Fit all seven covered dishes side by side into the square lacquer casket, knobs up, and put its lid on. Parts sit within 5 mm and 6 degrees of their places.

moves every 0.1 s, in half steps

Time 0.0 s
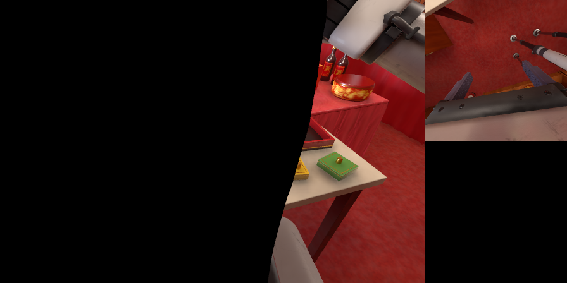C538 R493547253499600500599501512110e535503331

R500500500500500500460
R501502508500498500460
R503506524501496498460
R506514548501494498500
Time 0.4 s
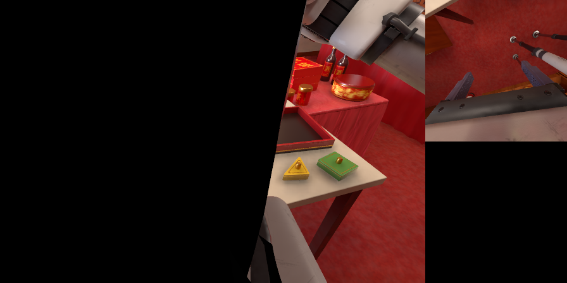C538 R493547256500600500599500514099e536504332

R509522572500490500460
R513528594500486500460
R514532610500484500460
R515532615500484500467e584536565
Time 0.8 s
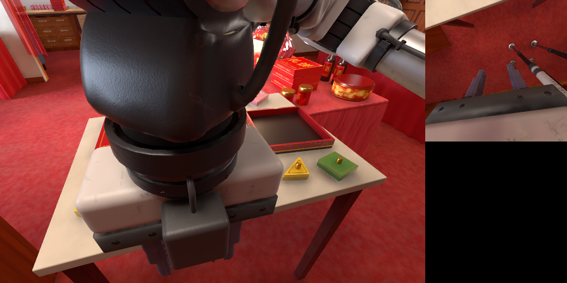C538 R496554277500600500597500524041e548511345

R514534617500484500500e592514554
R514534617500482500500e590516546
R515534618501482498500
R515534618501484498500
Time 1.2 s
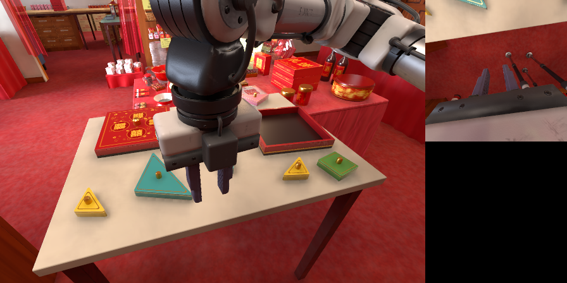C538 R499561303500600500593500536030e567517356

R513534618500484500500
R513534618502482501500e576522521
R514534617502482501500e574498513
R514534617500484500500
